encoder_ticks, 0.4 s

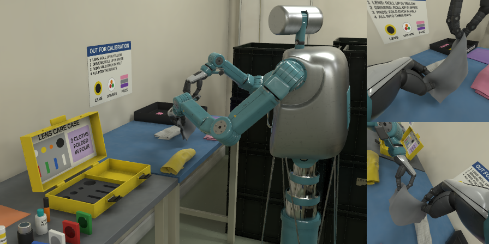R joints 60 22 -36 97 50 -80 3, 572 -86 1038, 10 9 -99, 74 66 14, 0, tips 16 42 123, 24 56 125, 4 55 124. L joints 45 18 -35 86 53 -59 25, 573 35 933, -10 -56 -82, -95 29 -8, 0, tips 19 -41 123, 27 -56 126, 5 -53 124. Torso joints 324. Base. Camera -213 1799 1462, 39 -88 -26, -91 -40 1
2727,2301,1637,3151,2619,1133,2087,0,16,42,123,24,56,125,4,55,124,2564,2257,1650,3022,2656,1379,2328,0,19,-41,123,27,-56,126,5,-53,124,324,0,0,2048

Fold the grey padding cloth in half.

2688,2292,1619,3203,2493,1125,2226,0,18,65,112,20,38,117,4,48,120,2572,2286,1621,3125,2509,1309,2426,1,18,-66,111,20,-38,117,5,-47,121,324,0,0,2048
